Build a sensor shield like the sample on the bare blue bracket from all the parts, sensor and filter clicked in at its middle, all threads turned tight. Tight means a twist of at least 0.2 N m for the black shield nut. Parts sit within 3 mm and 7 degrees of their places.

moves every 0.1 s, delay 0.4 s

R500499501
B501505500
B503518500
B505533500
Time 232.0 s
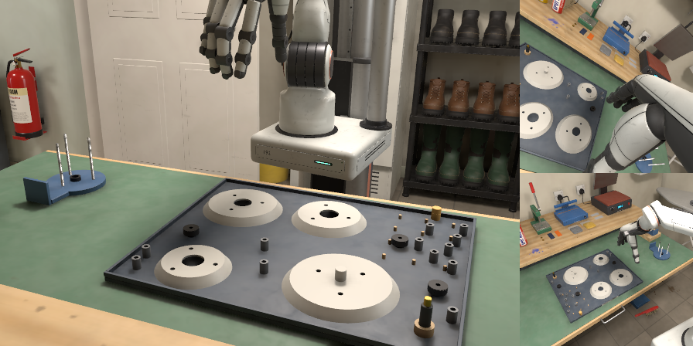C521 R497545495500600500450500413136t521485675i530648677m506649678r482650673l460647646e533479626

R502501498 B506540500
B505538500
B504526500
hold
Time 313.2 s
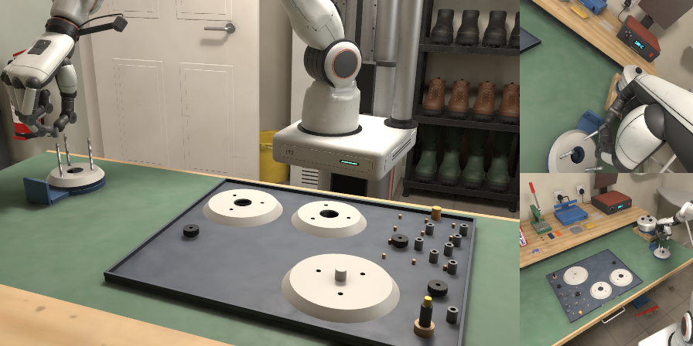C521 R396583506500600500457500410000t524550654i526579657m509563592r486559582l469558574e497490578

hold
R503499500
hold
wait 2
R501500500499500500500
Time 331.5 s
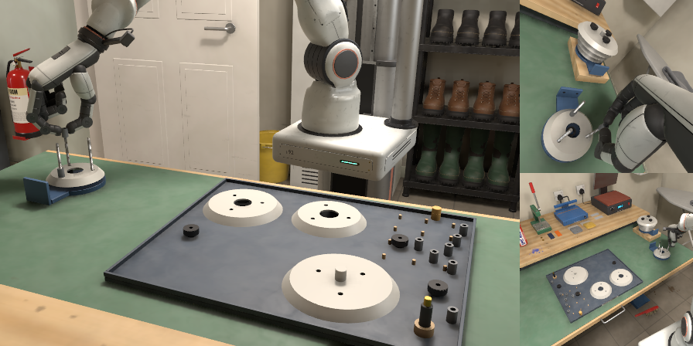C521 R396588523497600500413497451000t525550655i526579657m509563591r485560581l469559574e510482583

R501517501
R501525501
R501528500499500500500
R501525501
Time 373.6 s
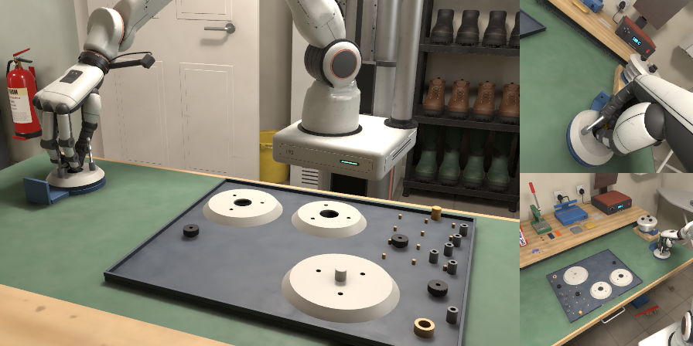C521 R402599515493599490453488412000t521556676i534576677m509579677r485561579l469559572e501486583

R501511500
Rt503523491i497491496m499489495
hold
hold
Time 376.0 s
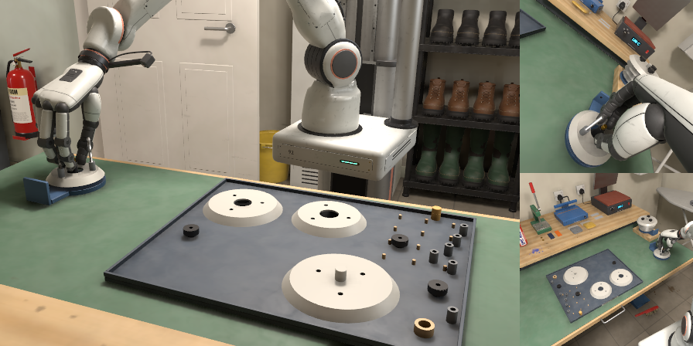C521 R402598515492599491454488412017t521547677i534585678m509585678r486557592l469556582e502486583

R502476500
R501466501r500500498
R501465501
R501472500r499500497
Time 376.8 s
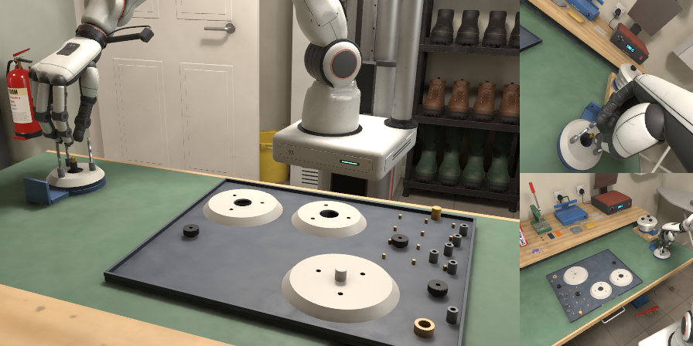C521 R402583515493599490453488412016t521548677i534585678m509585678r486557595l470555585e508482585

hold
Rt500499500i500503501m500499500
Rt500485503i499519504m499491494
Rt500465504i495540504m499475466
Rt500447500i491551499m500476442
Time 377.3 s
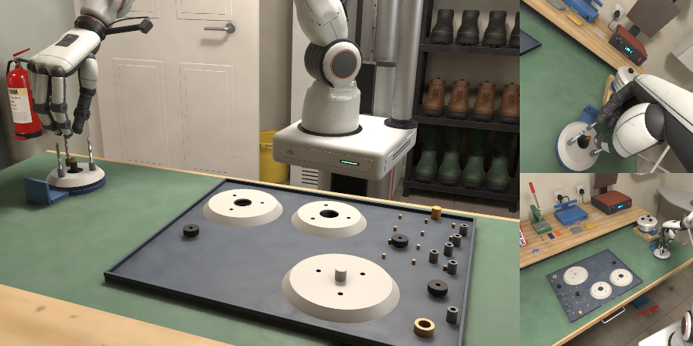C521 R402581515493599491454488412016t521548677i534585678m509585678r486557595l470555585e508482585

Rt501456497i493542495m501490442
Rt500470495i492524494m501500466
hold
Rt500494498m500500495
hold
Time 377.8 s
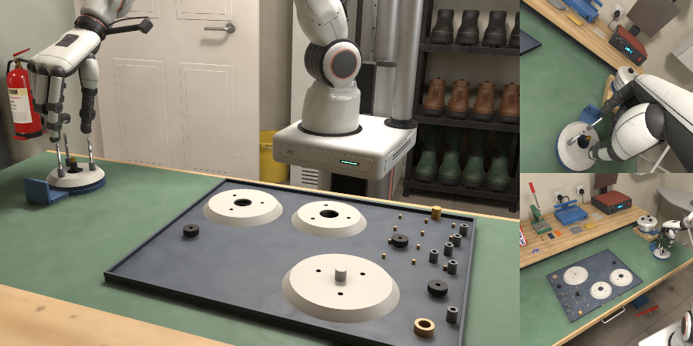C521 R402581515493599491454488412069t521505680i528633681m508559630r486557595l470555585e508482585

hold
R512499495500503500500t500505501i500499500
R526499489500506499500t500512501i500493501
R539500484500507500500t500516501i500488501
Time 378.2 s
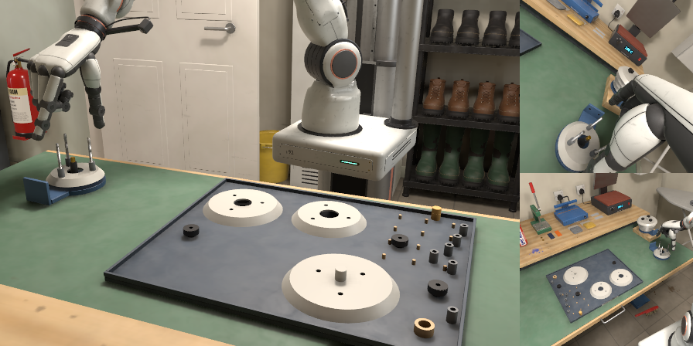C521 R402581515493599491454488412098t521485675i522647677m508561607r486557595l470555585e508482585

R547503482501509500500t500514501i500492500
R551506480501510499500t500513500i500494498
R550507479500510499500t500513500i500493499
R541506483500508499500t500512500i500489500
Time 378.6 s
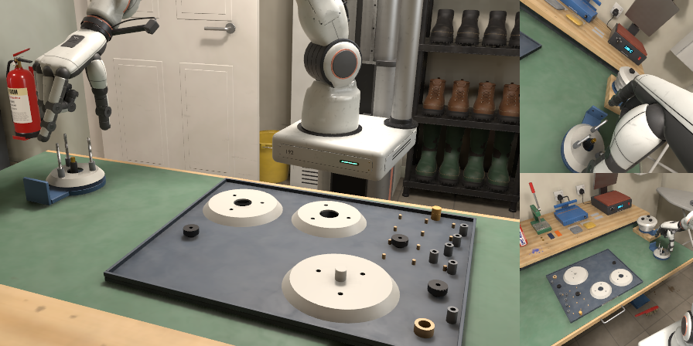C521 R409581512493599491448489415085t522493676i522639679m508561606r486557595l470555585e516479586

R534504487501506499500t500511500i500487500
R531504488501505499500t500510496i500488500
R529504488500505499500t500509491i500489495
R526504489500505498500t500509485i500488487
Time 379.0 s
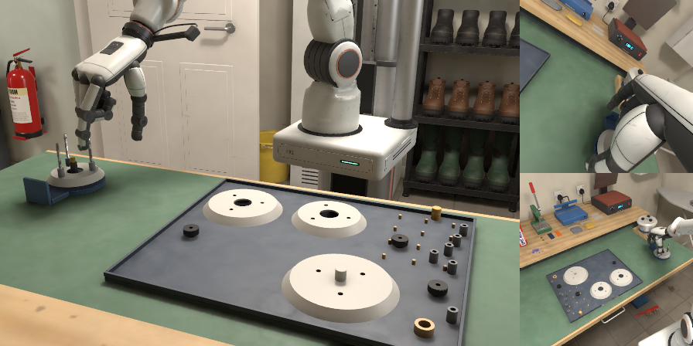C521 R430584503493599492436489424063t522511677i522629678m508561606r486557595l470555585e529475588

R524503490500505498500t500506487i501488480
R525504490500505499500t501504491i502489484
R526503490500505499500t501507492i501497491
R527504489501505499500i499501501
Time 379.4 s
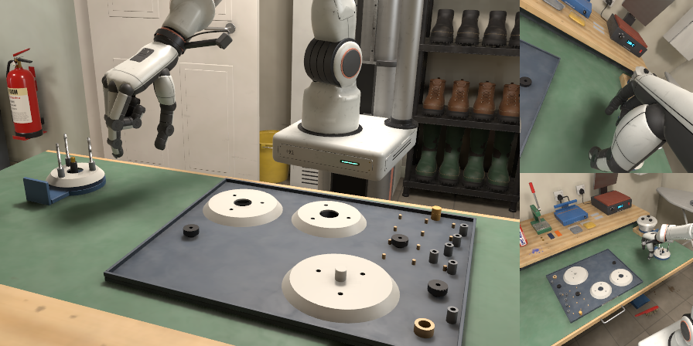C521 R443586498493600494430490429041t522524671i522612675m508561606r486557595l470555585e534474590

R528504488501506499500t501507495i500500502m500500498r500501497l500500498
R529505488500506499500t500498499i500497499m500501500r500500499l500500499
R536506485500507499500t499496503i500500499
R545507482500509499500t500501500i501496497m500500499r500500499l500500499
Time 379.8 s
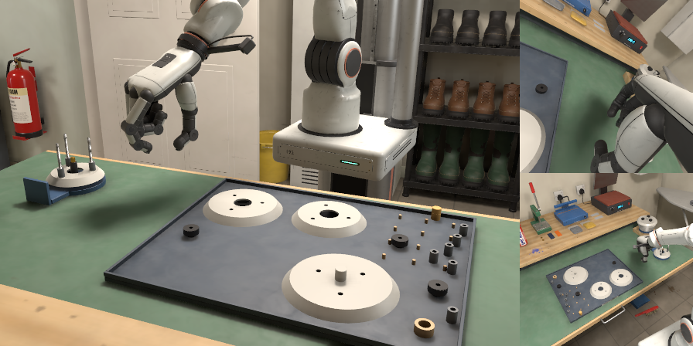C521 R454588493494600495425492435027t523532657i523600656m508561606r486557595l470555585e538474591

R550508479500510499500t500501499i500499499m501500500r500500501l500500501
R551508479501510498500t501503498m500500499r500501500l501500500
R550509479501510498500t501500500m500500501r500500501l501500501
R550509479501510498500
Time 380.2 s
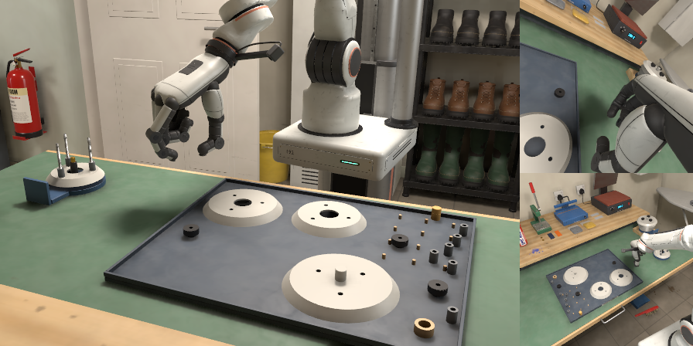C521 R468590487494600496418493443027t523532656i523600657m508562606r486557593l470555584e540474590

R549509480501510497500
R549509480501509497500
R548510481501509497500
R546511482501508497500
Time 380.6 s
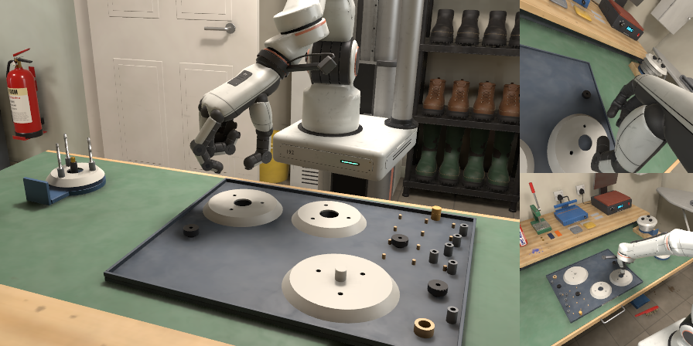C521 R490594478494600497410493457024t524535654i524598656m509562605r486557594l470555584e541475582

R533516487501506498500
R518520493501503498500
R505514499501501498500
R501505501
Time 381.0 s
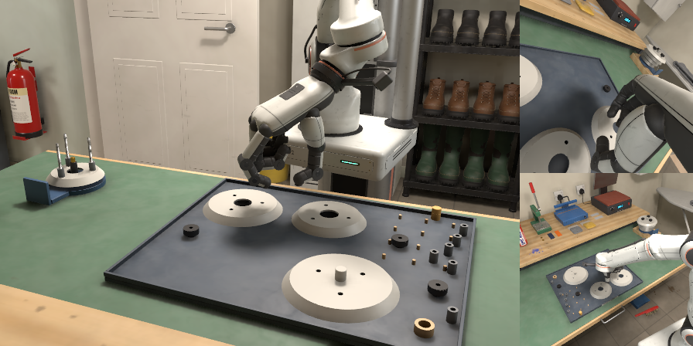C521 R511597469495600498405495470024t524535655i524598656m509562605r486557594l470555584e545478570

hold
R499499501
hold
hold
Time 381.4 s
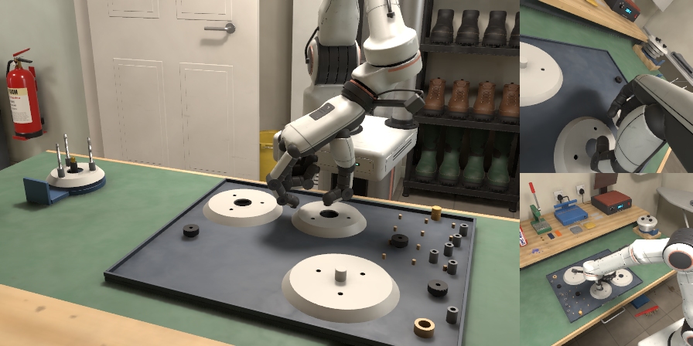C521 R519604467496600500403496475024t524535655i524598656m509562605r486557594l470555584e546480564

R499499501
R498499502
hold
R499499501
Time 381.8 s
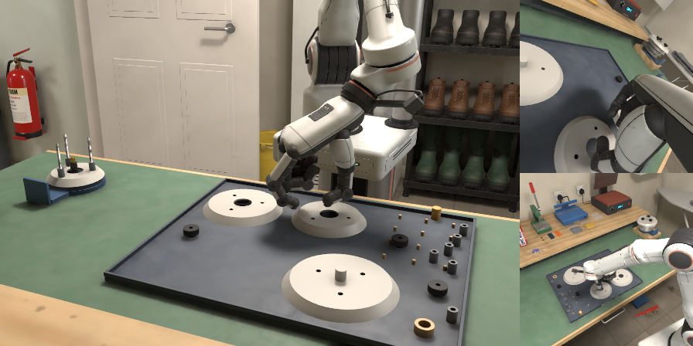C521 R519604466497600500403497474024t524535655i524598656m509562605r486557594l470555584e546480564

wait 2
R500500501
R500503501
R500505501
R499505501
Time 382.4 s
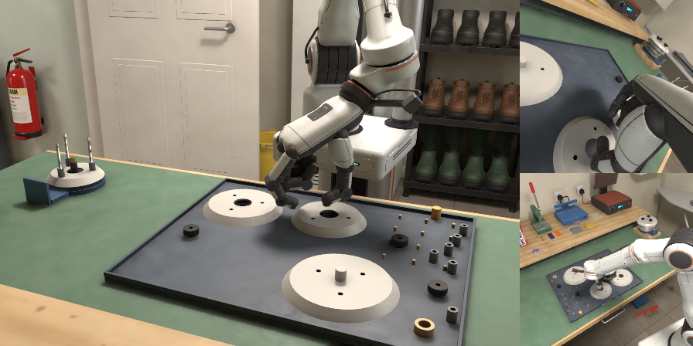C521 R518604467497600500403497474024t524535655i524598656m509562605r486557594l470555584e546480564

R499504501
R499505501
R500505501
R500505501
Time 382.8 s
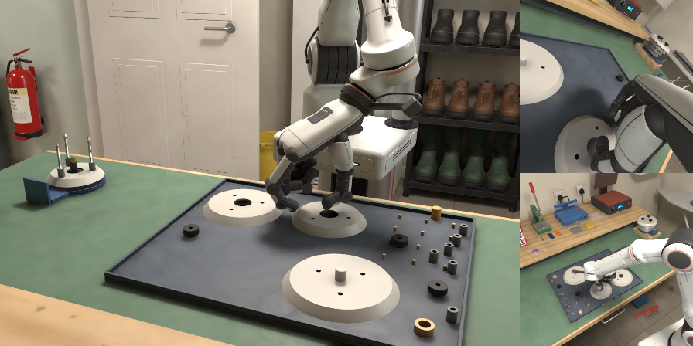C521 R518606466497600500403497474024t524535655i524598656m509562605r486557594l470555584e546481563

R500504501
R499505501
R499505501
hold
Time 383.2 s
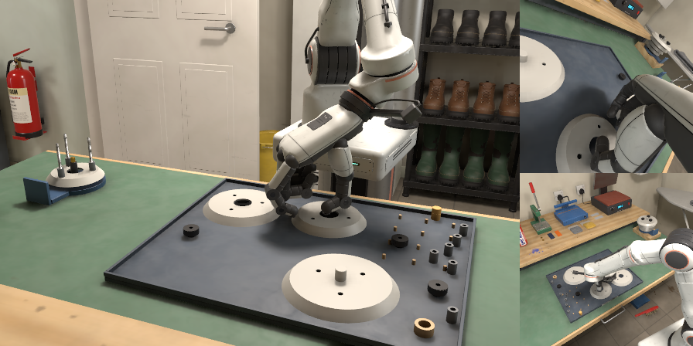C521 R518608466497600500403497474024t524535655i524598656m509562605r486557594l470555584e546481562

R500499502
hold
hold
hold
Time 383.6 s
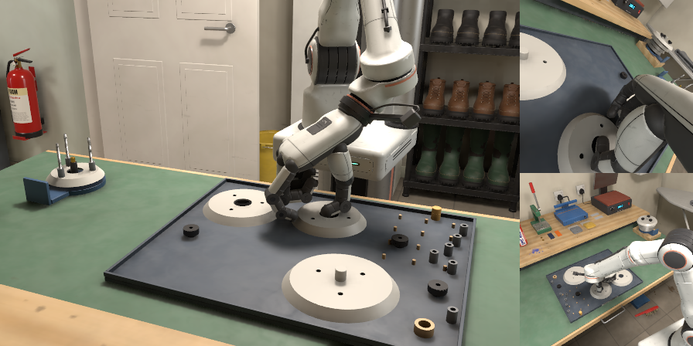C521 R518610466497600500403497474024t524535654i524598656m509562605r486557594l470555584e546482561

hold
Rt499499500
Rt500505500i500496500
Rt500506500i501491501
Ri501490500
Rt500498500i500499500
Rt500501499i500499498m500500499r500500499l500500499
Rt500503499i500498498m500500496r500500496l500501497
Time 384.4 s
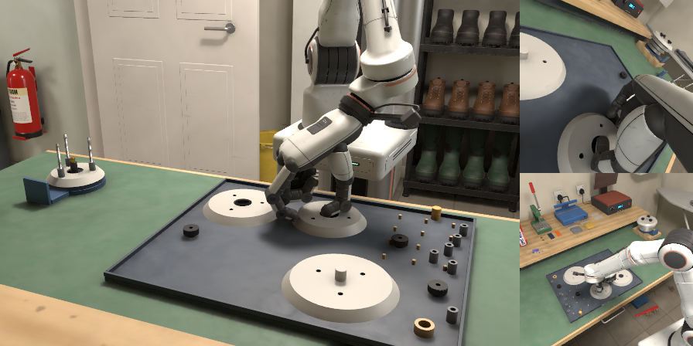C521 R518610466497600500403497474021t524537655i524597656m509562605r486557594l470555584e546482561

Rt500503499m500500495l501500496
Rt501504499i501496499m500500495r500500496l501501496
Rm500500495r500500496l501501496
Rm500500496r500500496
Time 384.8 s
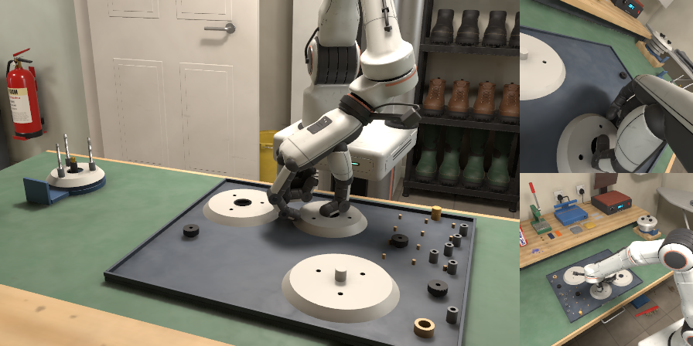C521 R518609466497600500403497474018t524538654i524594656m509562605r486557593l470555584e546482561

Rm500500496r500501496l500501497
Ri500497499m500501496
R500499501499500501500
R500498501r499502498l500501499
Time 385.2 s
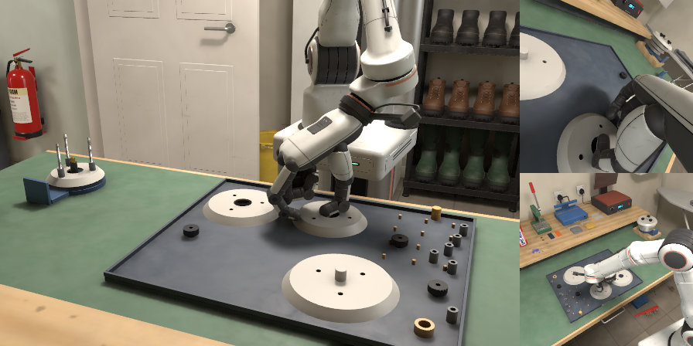C521 R518609467497600500403497474017t524538654i525593656m509562598r486557588l470557578e546482561

R500497501
R499497501500500501500
R499497501t500503499i500497499
R500497501500500501500t500503499
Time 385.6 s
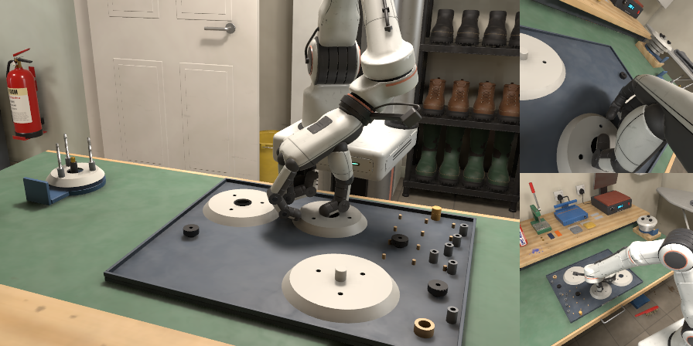C521 R518609467496600499403496474017t524539654i524593656m509563594r486558585l470558576e547482561

Ri500497500
R500498501499500501500t500503499i500498500
R499498501t500503499i500498500
R499498501499500501500t500504499i500498500
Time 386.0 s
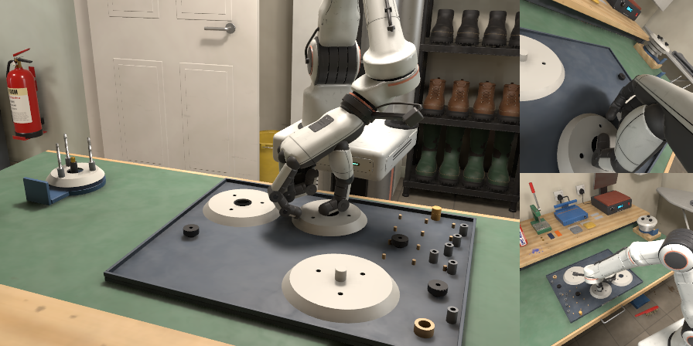C521 R518608467495600499403495474015t524540654i525591655m509563593r486559583l469559576e547481561

R499497501500500502500i500498500
R500493501500500502500t500504499
R501482501499500502500i500498500
R496471503499500502500
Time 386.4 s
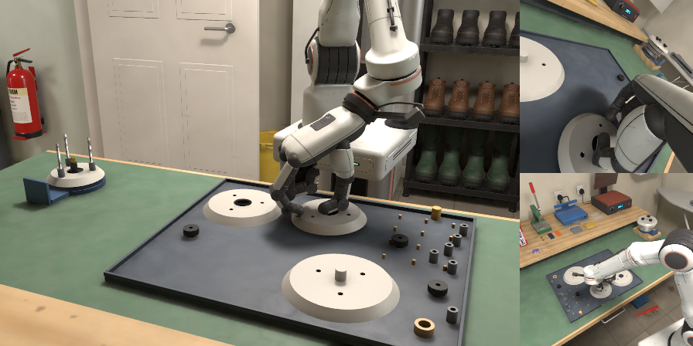C521 R518608466493600498404493474012t524542654i525588655m509563593r486559583l469559576e547481562

R484464505499498502500t500503499i500498500
R470468508500496501500t501504499
R456478511500494500500
R449490512500492500500i500499501m500500499r500501499l501500499
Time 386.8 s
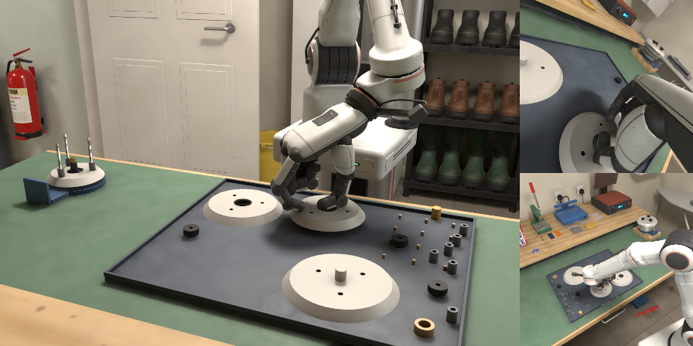C521 R518603466490599498404490474009t524544654i525586655m509563593r486559583l469559576e547480566

R446494513500492500500t500502499m501500500l501499500
R446494513499492501500t500501499i500500501m500500502r500500501l501499501
R445493514499492501500i500500501m500500504r500499503l501499503
R447494514499492501500t500501500m500499505r500499504l501499503
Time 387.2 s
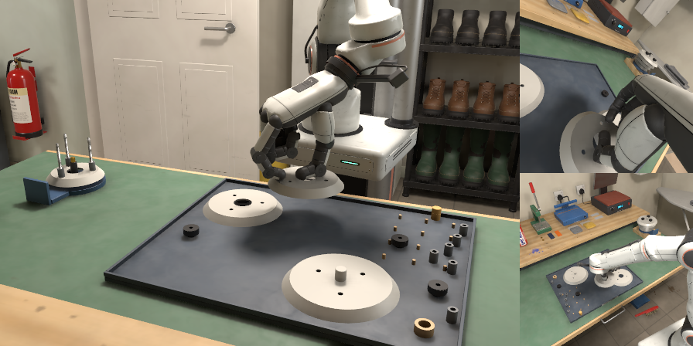C521 R503591470489599497406489467007t525546654i526585655m509563593r486559583l469559575e542476576

R446493513499492501500m500499504r500499504l501499503
R445493513499492501500m500500504r500499503l500499503
R445493513499492501500m500500503r500499503l500499503
R449494513499493501500m500500503r500499503
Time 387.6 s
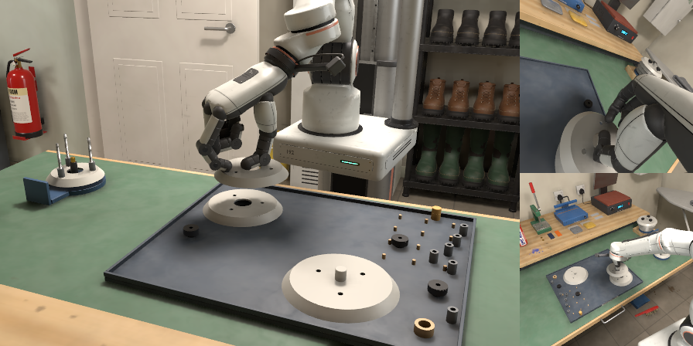C521 R480589475491599496411490455006t525545655i526584655m509562596r486559585l470557577e539475582

R454494511499494501500m500500503l501500502
R458494510499494501500r500500502
R462495509499495501500
R465495509499495502500l500500501
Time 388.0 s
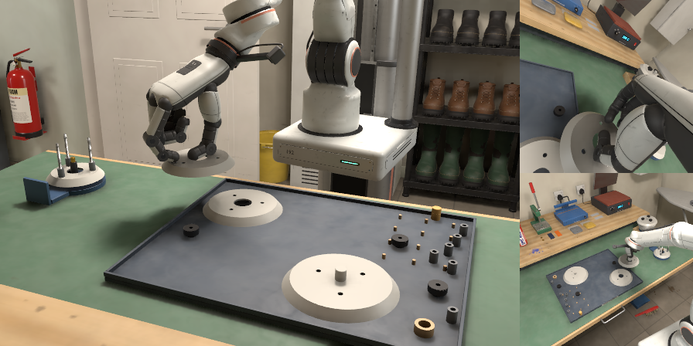C521 R457587480492599494418490444006t525546655i526584656m509562600r486558589l469556581e534475583

R467495509499495501500m500500501
R467495508499496501500
R467496508499496501500
R468496508499495501500r500500501
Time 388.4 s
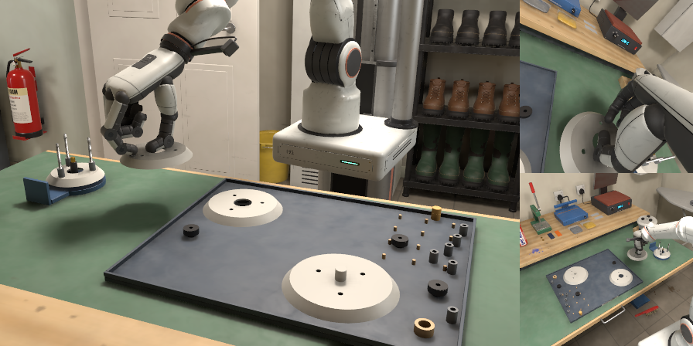C521 R439585484492599493423489437006t525546655i526584656m509562603r486557591l470556582e528477581

R468495509499495501500
R471496508500495501500
R474496507500496501500
R485498504
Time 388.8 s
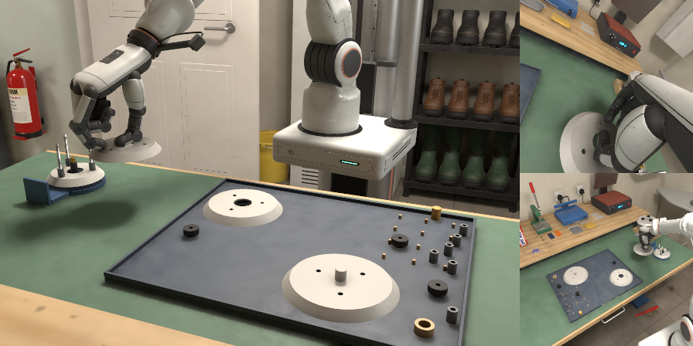C521 R425584487492599491428488432005t525546655i526584656m509561603r486558592l469556583e520479579

hold
hold
hold
hold
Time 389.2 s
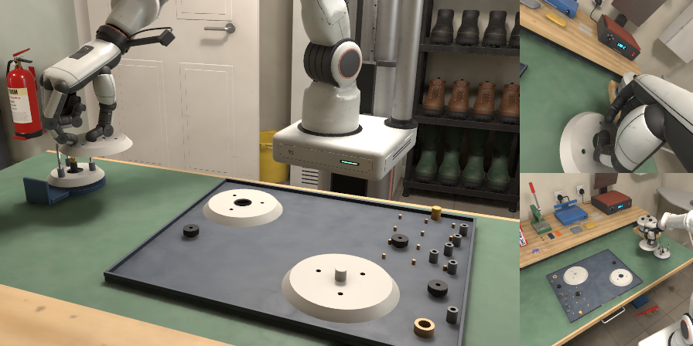C521 R413582490492599491432488427005t525546655i526584656m509561603r486557592l469556583e514481578

hold
R502499501
hold
hold
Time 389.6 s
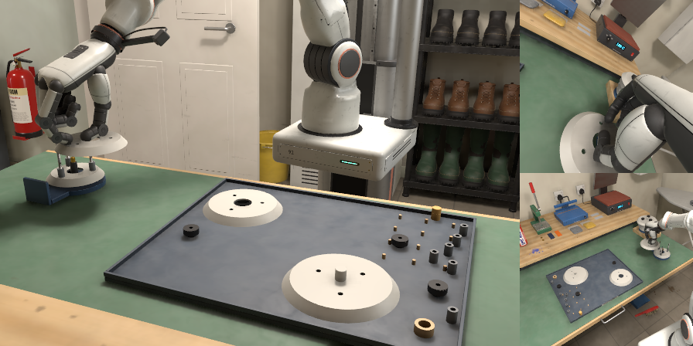C521 R412583490492599490432487427005t525546655i526584656m509561603r486557592l469556583e514481578

hold
R495499508
R487499517
R480500525
R475501530
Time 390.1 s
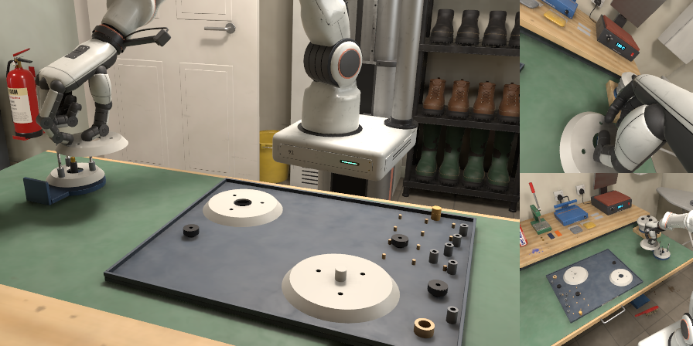C521 R413583490492599490432487427005t525546655i526584656m509561603r486557592l469556583e514481578

R474501531500501500500
R476501529
R483506522
R490510513
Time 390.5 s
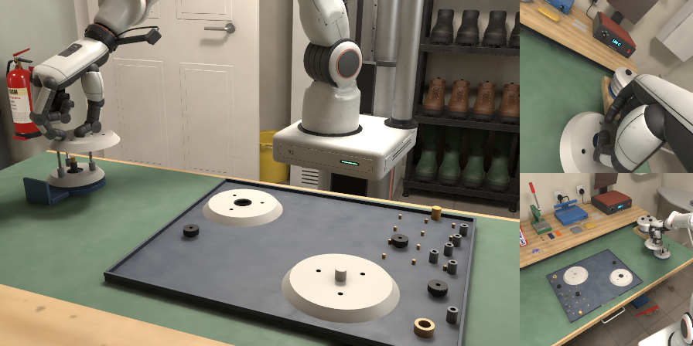C521 R405583499492599490432487427005t525546655i526584656m509561603r486557592l469556583e511482580

R496507505
hold
R501498501
hold
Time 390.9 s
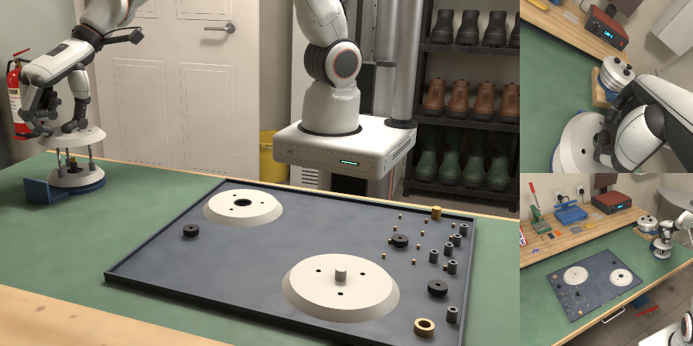C521 R397586508492599490432487428005t525546655i526584656m509561603r486557592l469556583e506484581

hold
hold
R501500500501500500500
R501501500
R501503501
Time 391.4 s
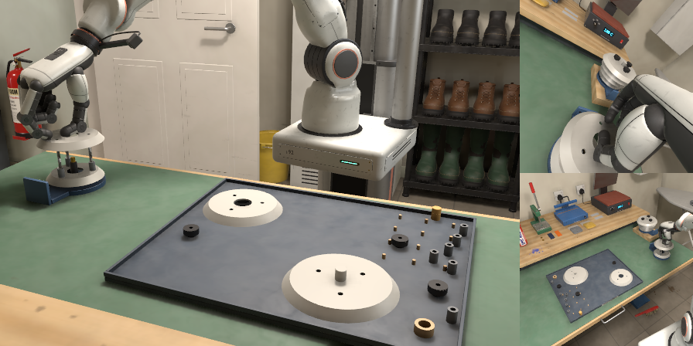C521 R396586509492599490432487428005t525546655i526584656m509561603r486557592l469556583e506484581

R501503501
R501503501
R501503501
R501503501
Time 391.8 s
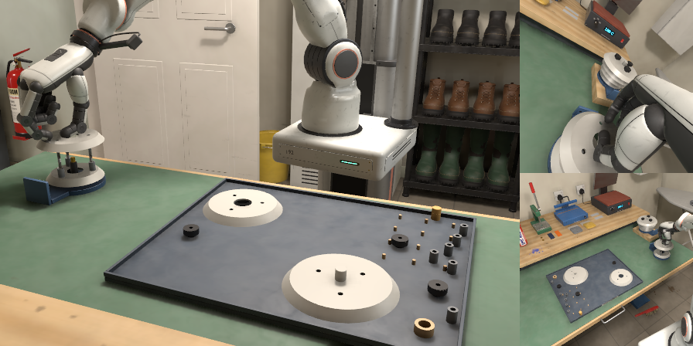C521 R396587509492599491432488428005t525546655i526584656m509561603r486557592l469556583e506484581

hold
hold
hold
R501507500
